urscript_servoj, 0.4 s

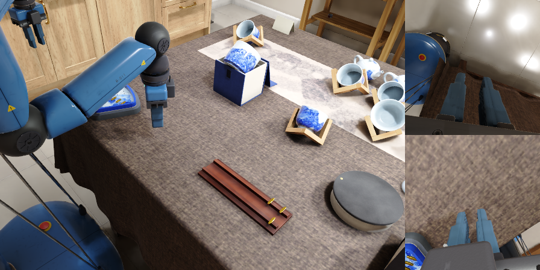R joints -3 -4 114 1 -109 36, 400 -196 846, 0 1 -100, -54 -84 -1, 15. L joints 36 -6 117 0 -111 -114, 331 399 858, 0 0 -100, 98 21 0, 22. Torso joints 700. Base. Camera 22 -744 1383, 53 53 -66, 73 -68 4
servoj([-0.0553, -0.0772, 1.9854, 0.0096, -1.9095, 0.6330]) # right
rq_move(214) # right
servoj([0.6335, -0.0963, 2.0425, 0.0027, -1.9457, -1.9893]) # left
rq_move(195) # left
set_torso([0.700])
set_base([0.000, 0.000, 0.0000])

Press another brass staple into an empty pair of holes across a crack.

servoj([0.2568, 0.0099, 1.8927, -0.0007, -1.9091, 0.1280]) # right
servoj([0.6327, -0.0968, 2.0429, 0.0019, -1.9454, -1.9888]) # left
